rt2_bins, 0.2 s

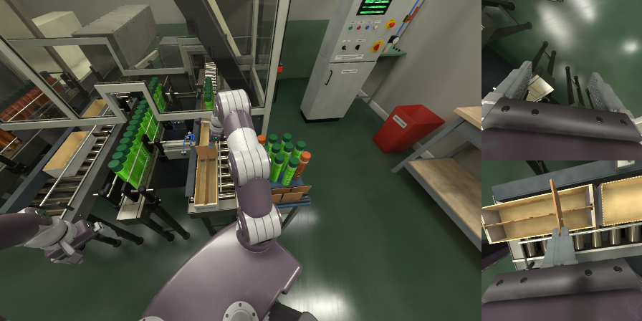R 524 -357 279, 20 27 -94, 78 -63 -1, 2. L 412 213 309, 0 0 -100, 0 100 0, 94. Base. Head -45 52. Camera -3 -54 907, 43 -43 -79, -71 -71 0

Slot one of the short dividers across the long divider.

0 144 127 128 128 128 128 255 128 128 128 128 128 128 0 128 128 128 128 128
